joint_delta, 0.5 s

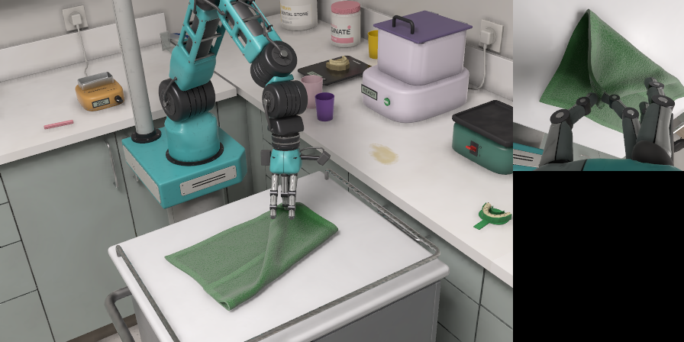R joints 82 27 110 11 33 41, 36 -480 89, -14 -18 -97, -62 -75 23, 1, tips 0 -9 121, 19 66 122, 0 6 124, -19 66 122. Camera -531 -1489 859, 38 77 -51, 87 -48 -7

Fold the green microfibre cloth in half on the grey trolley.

R459466598517420512499t500520489i500501500m500466476r500500500
